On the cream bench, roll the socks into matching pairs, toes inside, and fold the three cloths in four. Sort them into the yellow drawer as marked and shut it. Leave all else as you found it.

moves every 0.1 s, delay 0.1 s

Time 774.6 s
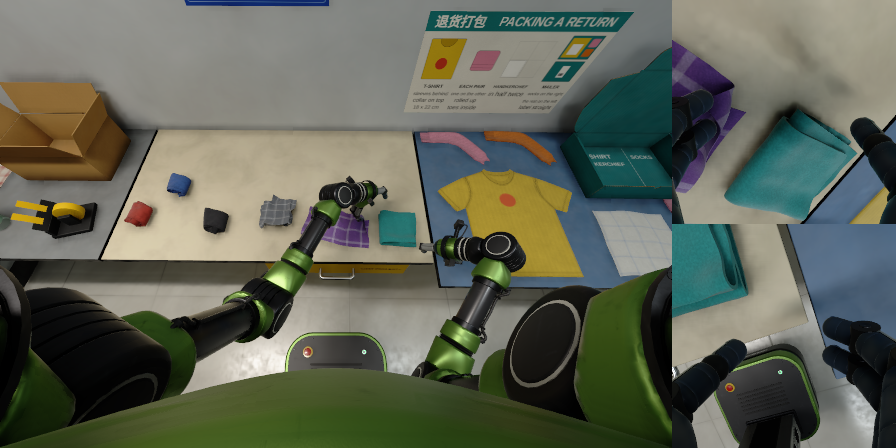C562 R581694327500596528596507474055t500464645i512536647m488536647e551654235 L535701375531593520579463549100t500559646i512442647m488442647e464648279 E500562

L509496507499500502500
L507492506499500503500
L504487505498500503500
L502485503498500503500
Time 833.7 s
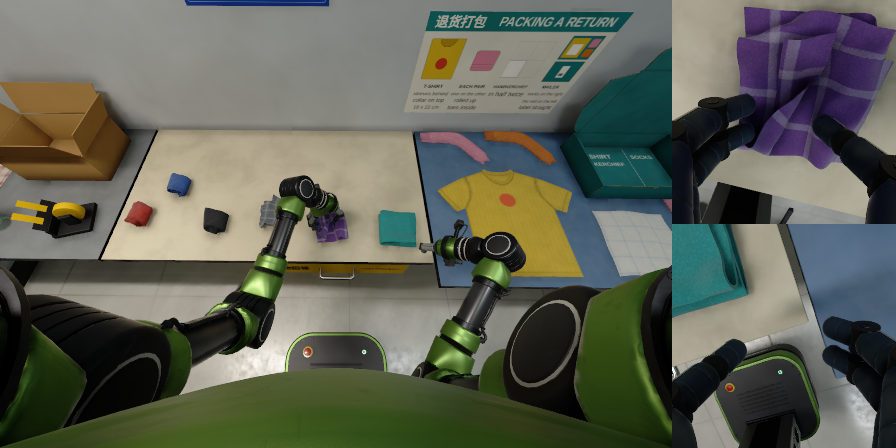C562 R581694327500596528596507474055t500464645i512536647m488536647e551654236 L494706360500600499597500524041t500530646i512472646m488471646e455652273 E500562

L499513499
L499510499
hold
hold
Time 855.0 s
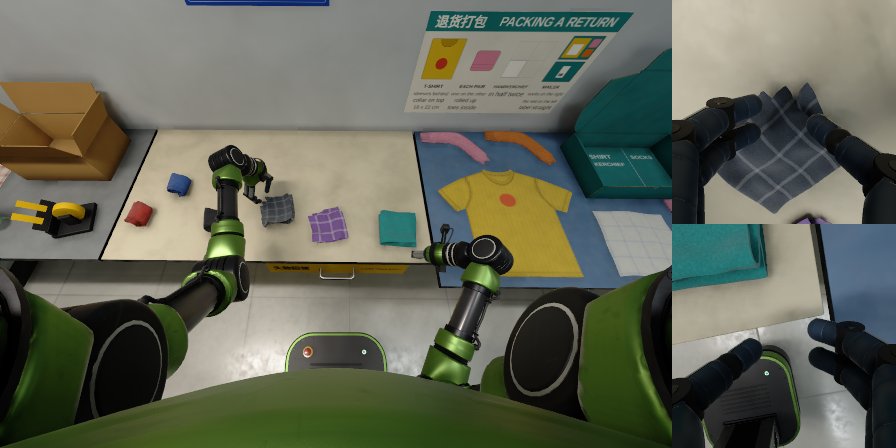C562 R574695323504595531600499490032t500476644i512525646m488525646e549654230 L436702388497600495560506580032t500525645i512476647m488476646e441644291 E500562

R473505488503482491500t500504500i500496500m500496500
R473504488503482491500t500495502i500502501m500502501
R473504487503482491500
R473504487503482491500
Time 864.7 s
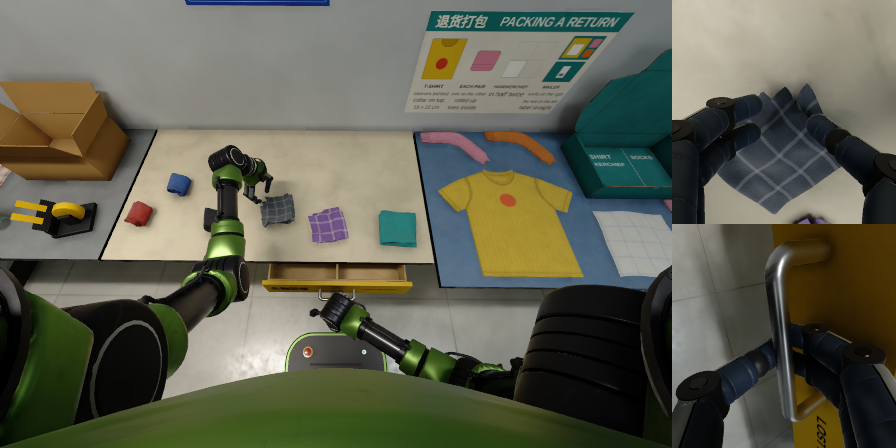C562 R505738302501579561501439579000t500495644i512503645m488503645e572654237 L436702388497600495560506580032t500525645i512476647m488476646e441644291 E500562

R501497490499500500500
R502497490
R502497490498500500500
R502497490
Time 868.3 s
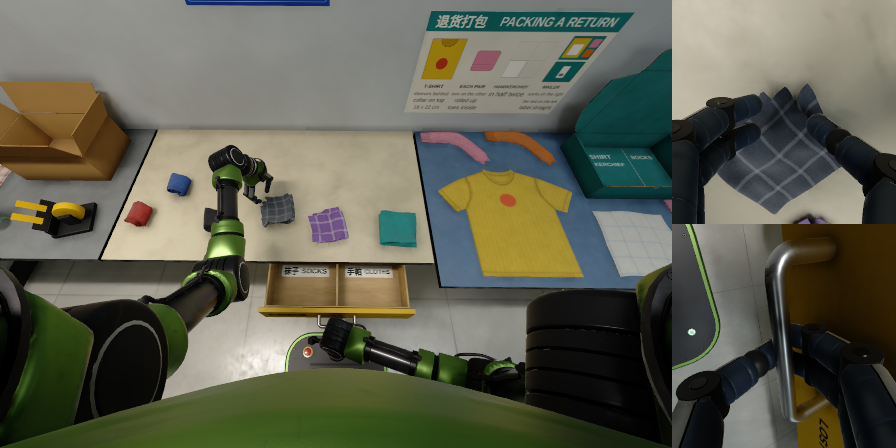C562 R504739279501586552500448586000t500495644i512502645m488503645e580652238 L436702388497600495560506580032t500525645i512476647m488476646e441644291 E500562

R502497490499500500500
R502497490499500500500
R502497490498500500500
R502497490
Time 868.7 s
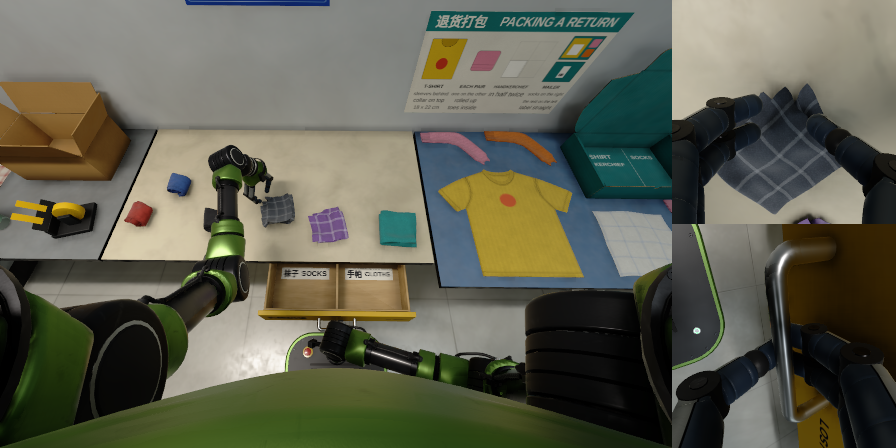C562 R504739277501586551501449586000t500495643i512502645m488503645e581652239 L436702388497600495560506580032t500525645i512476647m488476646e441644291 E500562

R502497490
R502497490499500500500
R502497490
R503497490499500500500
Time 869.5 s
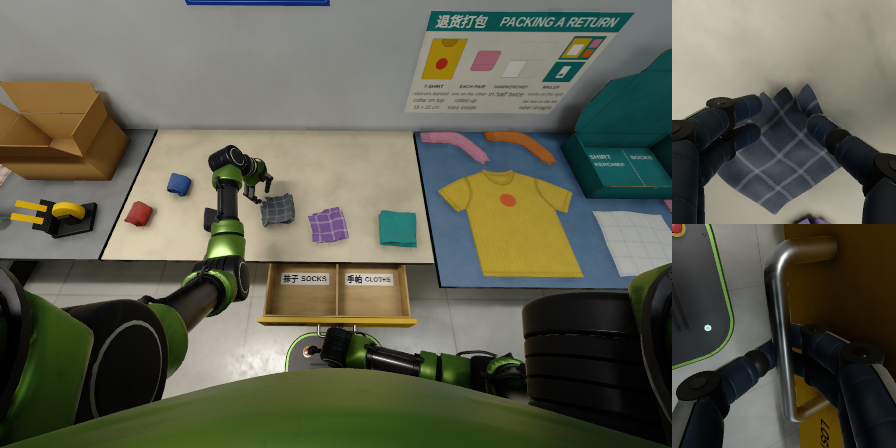C562 R504739272501587549501451587000t500495643i512502645m488503645e583652240 L436702388497600495560506580032t500525645i512476647m488476646e441644291 E500562

R503497491
R503497490499500500500
R502497490
R502497490499500500500
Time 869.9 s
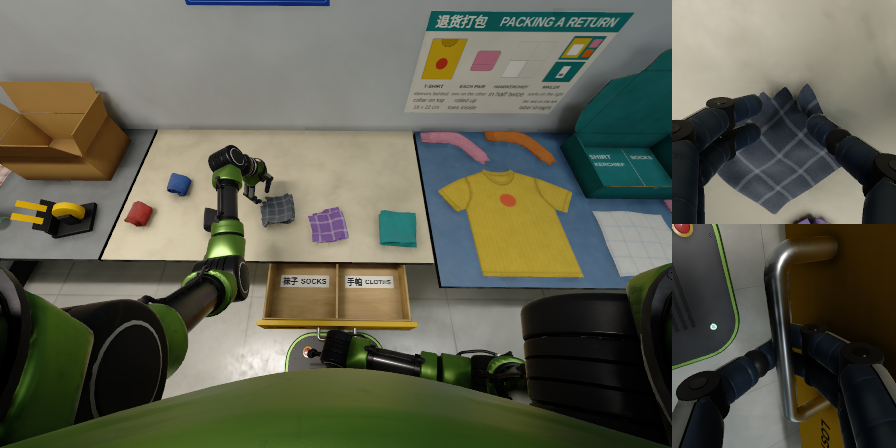C562 R504739269501588547501453588000t500495643i512502645m488503645e583652240 L436702388497600495560506580032t500525645i512476647m488476646e441644291 E500562

R503497490
R503497490498500500500
R503497490
R503497490
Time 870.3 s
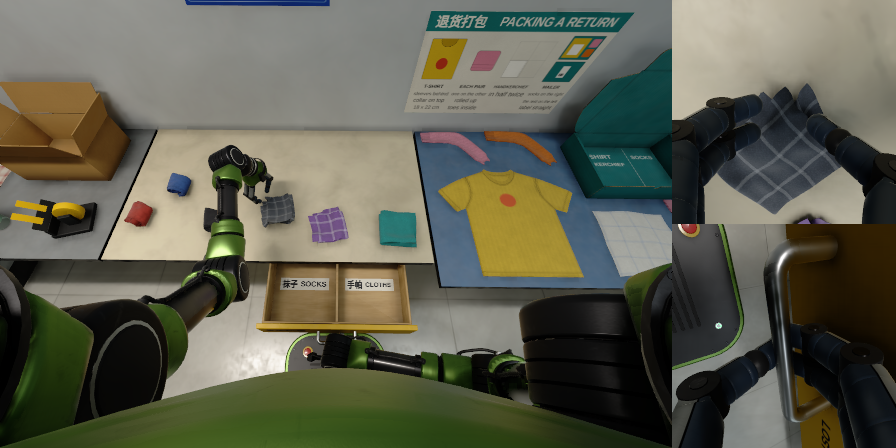C562 R504739267500589546501454589000t500495643i512502645m488503645e584652241 L436702388497600495560506580032t500525645i512476647m488476646e441644291 E500562

R503497490
R503497490499499500500
R503497490
R503497490498500500500
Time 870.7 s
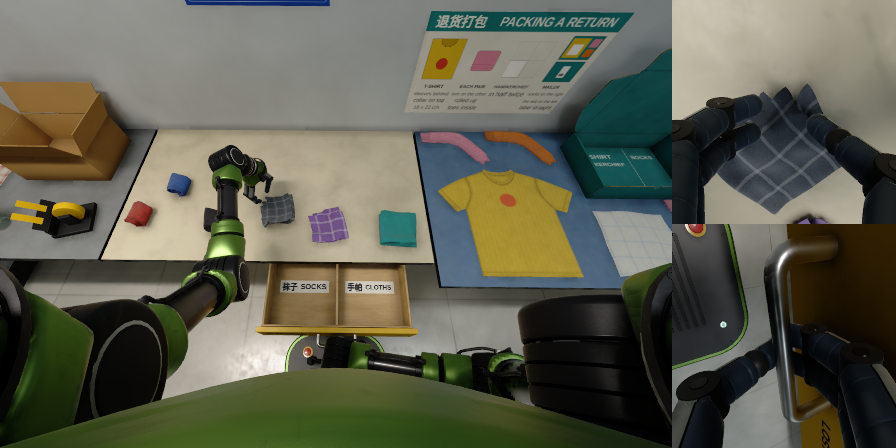C562 R504739264500589545501455589000t500495643i512502645m488503645e584652242 L436702388497600495560506580032t500525645i512476647m488476646e441644291 E500562

R503497491t500516492i500487493
R503497491
R503497490499500499500
R503497490
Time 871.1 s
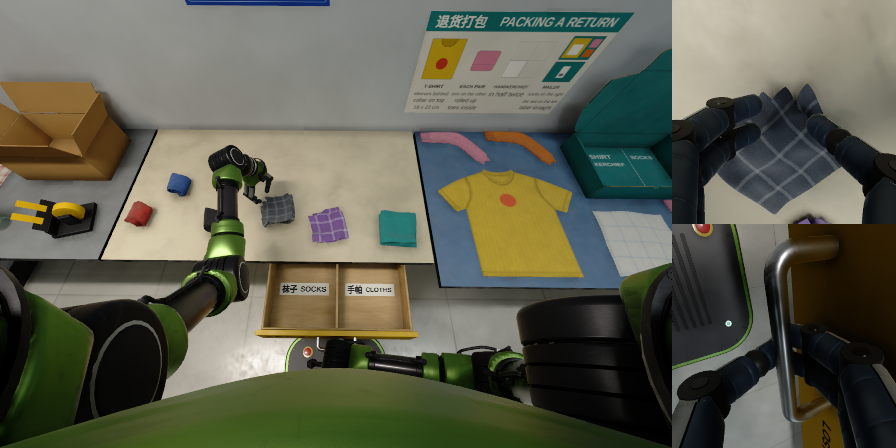C562 R504739262500590544501456590000t500495644i512502645m488503645e585652243 L436702388497600495560506580032t500525645i512476647m488476646e441644291 E500562

R503497490498500500500
R503497490
R503497490
R503497490
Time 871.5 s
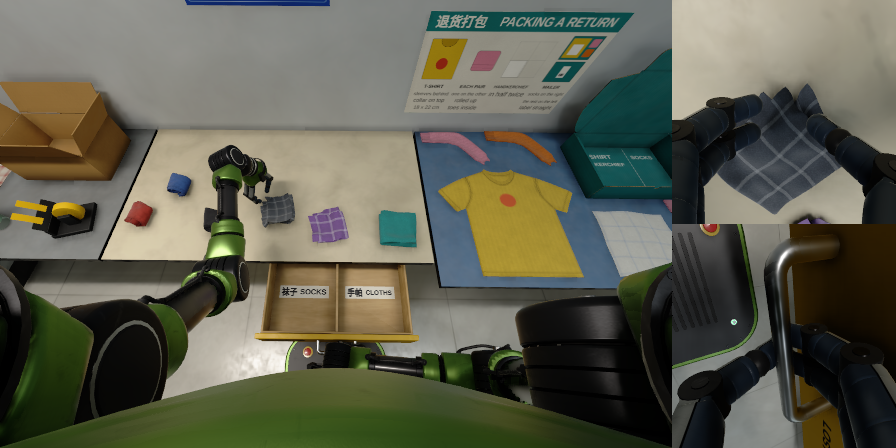C562 R504739259500590543501457590000t500495644i512502645m488503645e585652243 L436702388497600495560506580032t500525645i512476647m488476646e441644291 E500562

R503497490499500499500
R503497490
R503497491498500500500
R503497491
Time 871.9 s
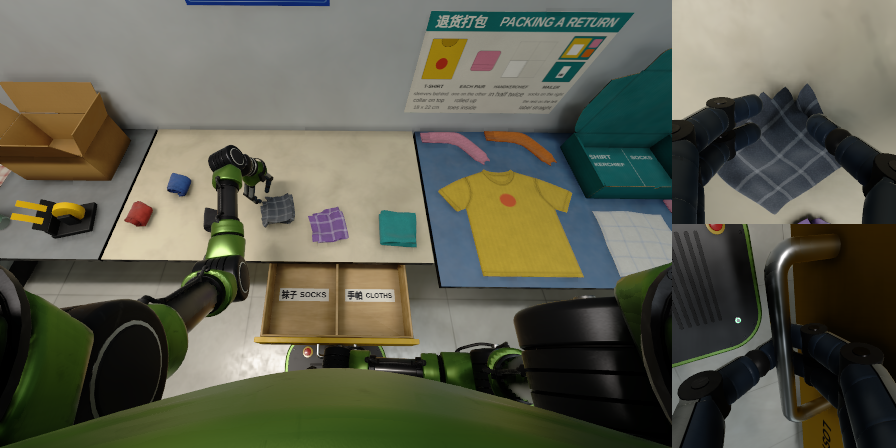C562 R504739257501591542501458591000t500495644i512502645m488503645e585652245 L436702388497600495560506580032t500525645i512476647m488476646e441644291 E500562

R503497491
R503497490499500500500
R502497490
R502497490
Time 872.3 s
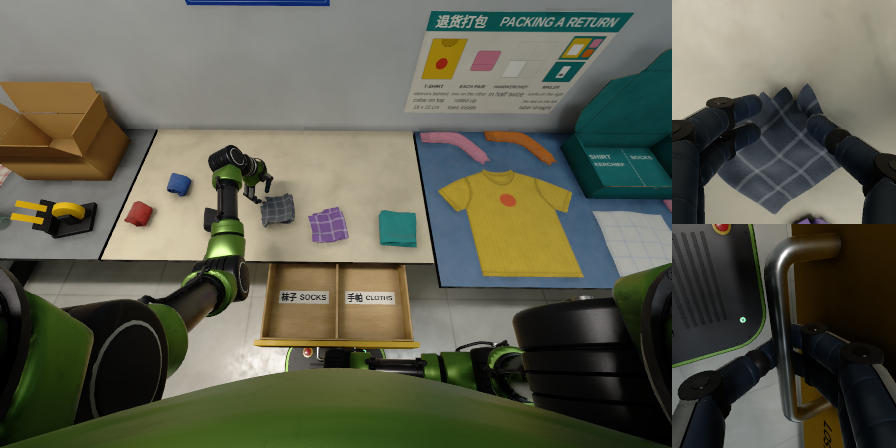C562 R504739255500591541501459591000t500496644i512502645m488503645e585651245 L436702388497600495560506580032t500525645i512476647m488476646e441644291 E500562

R503497490499500500500
R503497490498500500500
R503497490
R502497491
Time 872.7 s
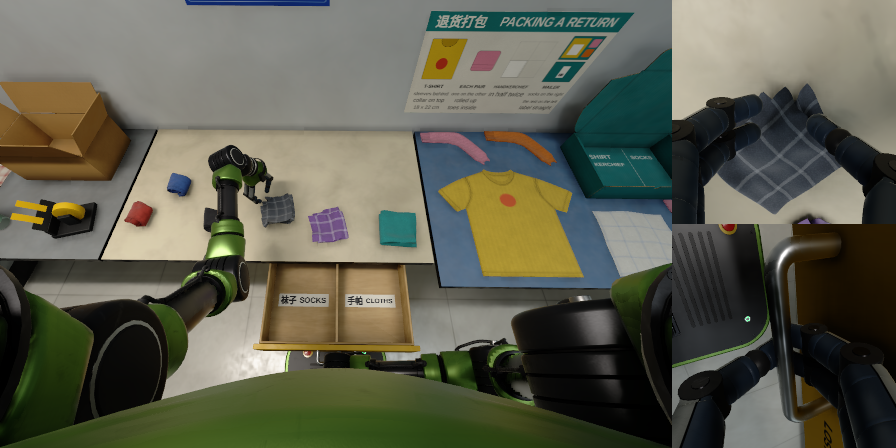C562 R504739252500592539501461592000t500496644i512502645m488503645e586651246 L436702388497600495560506580032t500525645i512476647m488476646e441644291 E500562

R502497491499499499500
R502497490
R503497490499500500500
R503497490499500500500i500486492m500488494
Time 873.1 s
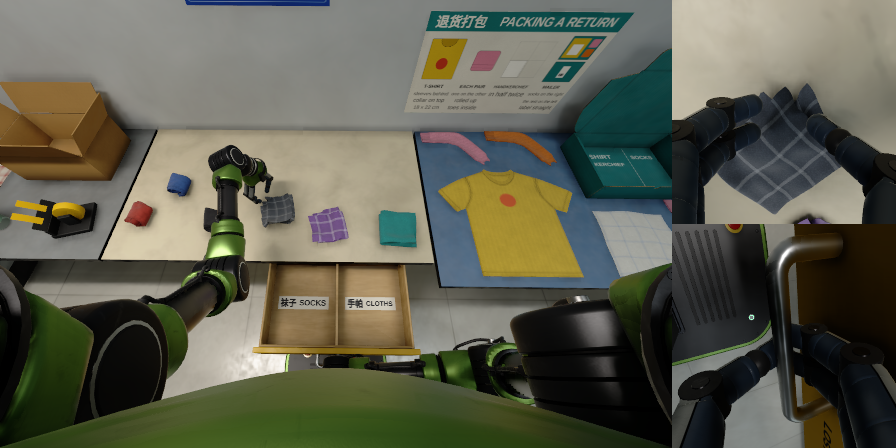C562 R504739250501592538500462592000t500496644i512502645m488503645e585652247 L436702388497600495560506580032t500525645i512476647m488476646e441644291 E500562

R503497491498500500500
R502497490
R502497490
R502497490499500500500
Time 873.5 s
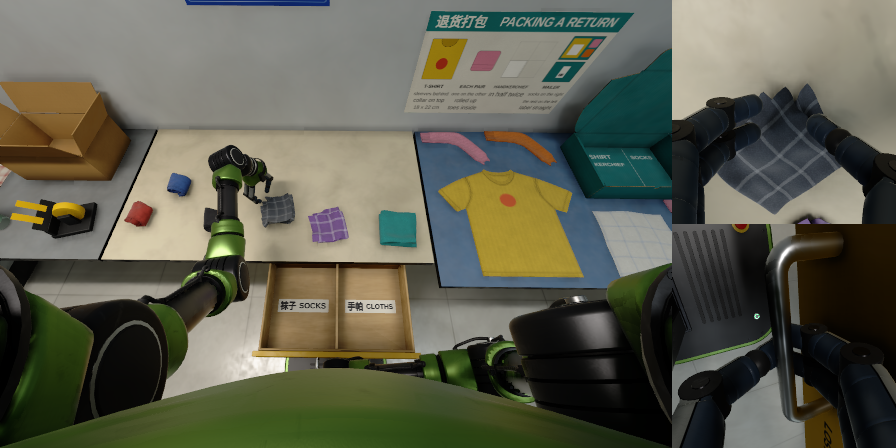C562 R504739247501593537501463593000t500496644i512502645m488503645e585652248 L436702388497600495560506580032t500525645i512476647m488476646e441644291 E500562

R502497491
R503497491499500500500
R502497490
R502496489498500500500
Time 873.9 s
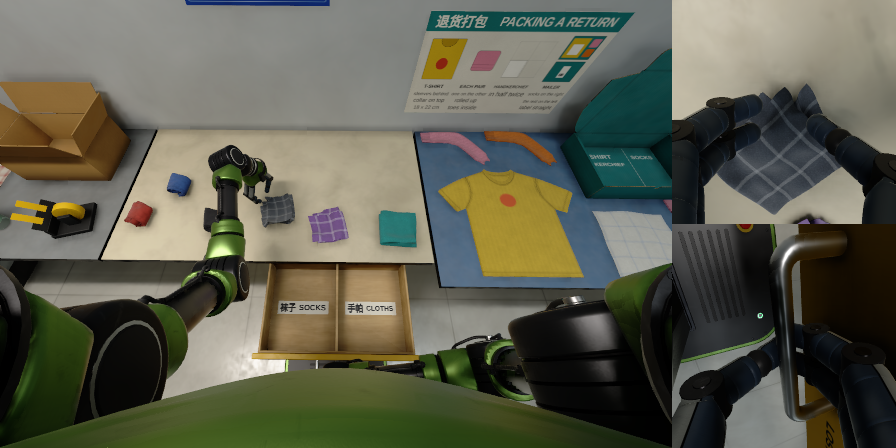C562 R504739245500593536501464593000t500497643i512504645m488504646e585652248 L436702388497600495560506580032t500525645i512476647m488476646e441644291 E500562

R502496487t500515491i500485493
R502496486
R500500499501500500500
R500499501
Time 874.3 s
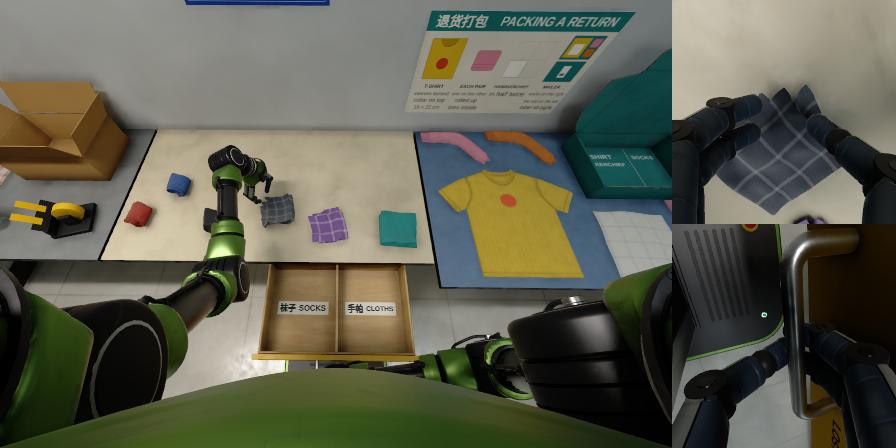C562 R505739243500594535501465594000t500502642i512508647m488509647e585651248 L436702388497600495560506580032t500525645i512476647m488476646e441644290 E500562

hold
hold
hold
hold
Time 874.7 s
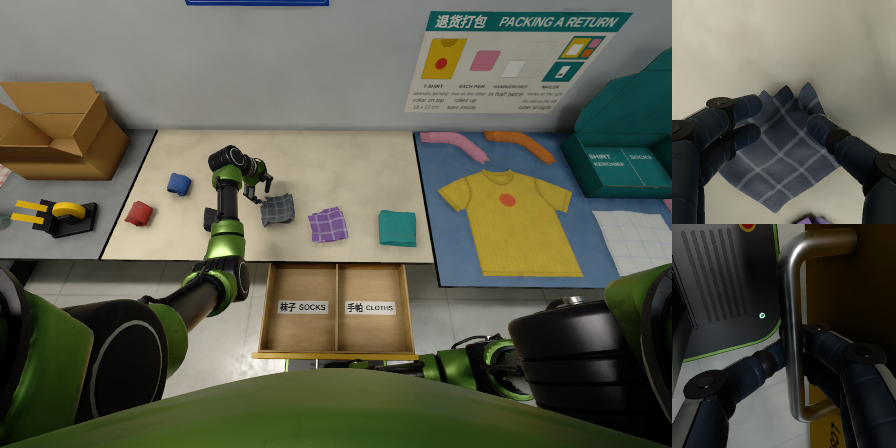C562 R504740245500593536501464593000t500501641i512505646m488506646e584652249 L436702388497600495560506580032t500525645i512476647m488476646e441644292 E500562

R500500499
hold
Ri500484492
hold
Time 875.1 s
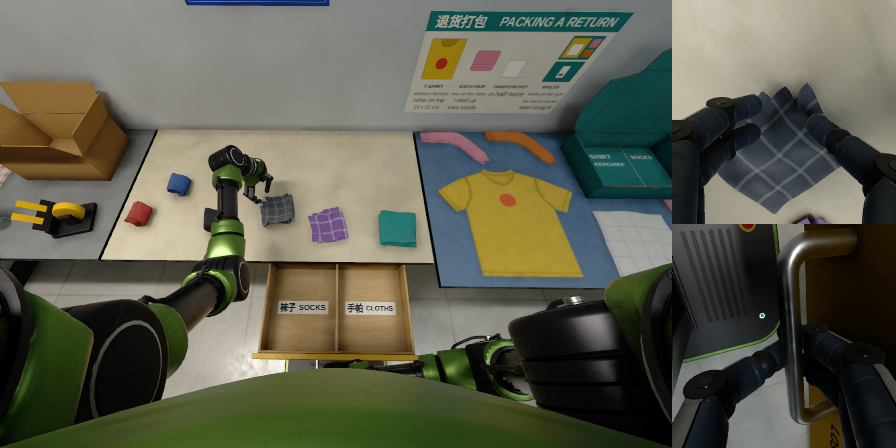C562 R504740245500593536501464593000t500501641i512504646m488504646e584652249 L436702388497600495560506580032t500525645i512476647m488476646e441644291 E500562

hold
R500500499
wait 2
Rt500511493
R500500499t500510493i500486492
Ri500486493m500487493
Ri500487493
hold
Rt500510494m500489494
Rt500500499i500497498m500497498
Rt500491503i500505502m500505502
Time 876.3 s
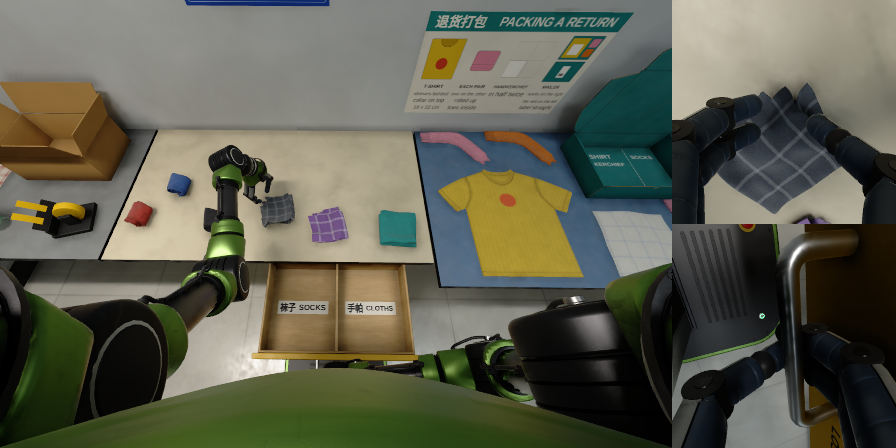C562 R504740245500593536501464593000t500501641i512503646m488503645e584652249 L436702388497600495560506580032t500525645i512476647m488476646e441644292 E500562

Rt500481504i500514502m500513502
Rt500480504i500516502m500516502
Ri500513500
Rt500494501m500507500
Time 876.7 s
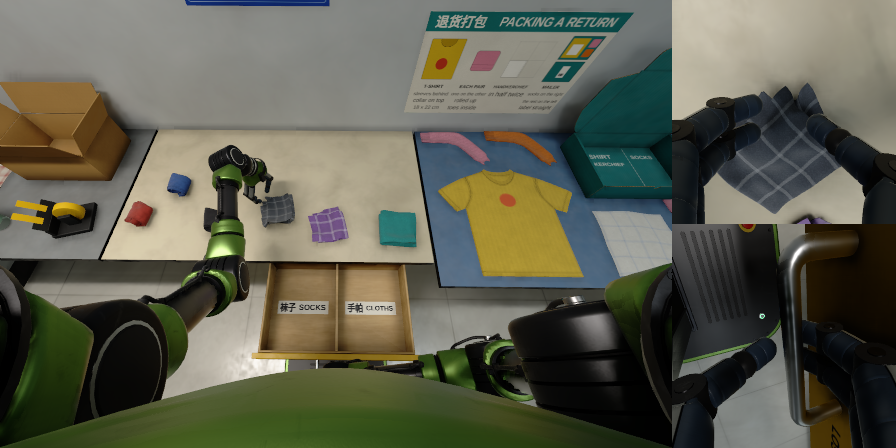C562 R504740245500593536501464593015t500483645i512515648m488516647e584652249 L436702389497600495560506580032t500525645i512476647m488476646e441644292 E500562

Ri500502499
Ri500501500m500501500
R501498499m500501500
R501495498
R501494497m500500499
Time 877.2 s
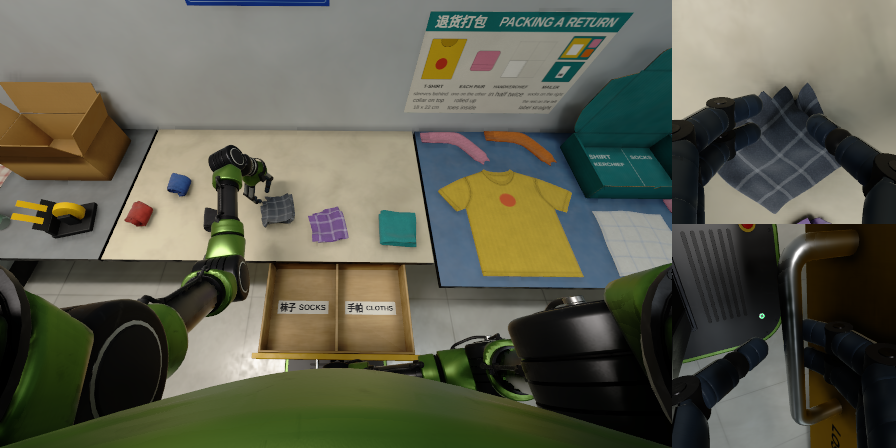C562 R504740245500593536501464593022t500480645i512518647m488518647e584652249 L436702389497600495560506580032t500525645i512476647m488476646e441644292 E500562

R501495497t500501501i500499500
R500496497m500499500
R500497497t500501500
R500497497
